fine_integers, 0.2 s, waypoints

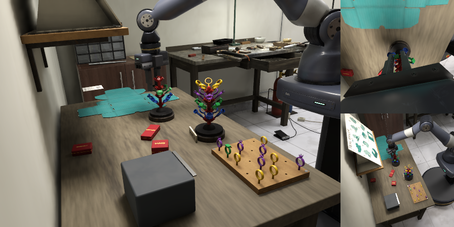R 573 -273 909, 1 2 -100, -98 -21 -1, 21. Base. Camera 917 552 1151, -41 -84 -36, -89 46 -6
57251,-27306,90872,-24291,19655,75,2116,0,0,0

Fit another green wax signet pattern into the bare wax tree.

57246,-27298,90792,-24289,19653,96,2716,2,2,1
